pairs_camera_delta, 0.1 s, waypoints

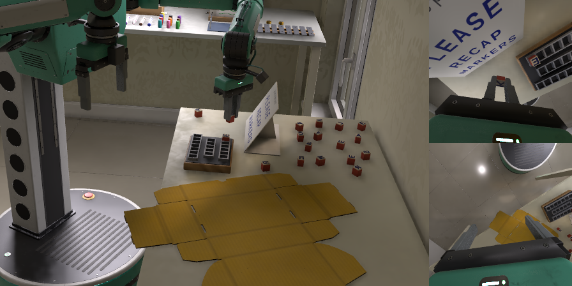R -234 -103 1197, -6 88 47, 47 -39 79, 110. L 48 -83 1628, -7 87 48, -74 28 -62, 19. Base. Camera 754, 6 -88 -47

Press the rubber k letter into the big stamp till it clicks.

R: position x=+0 y=+0 z=+0 | L: position x=-28 y=-6 z=-46 rotation rx=+6.2 ry=-37.3 rz=-19.2 grip=-19 | base forward=+0 left=+0 turn_left=+0.0
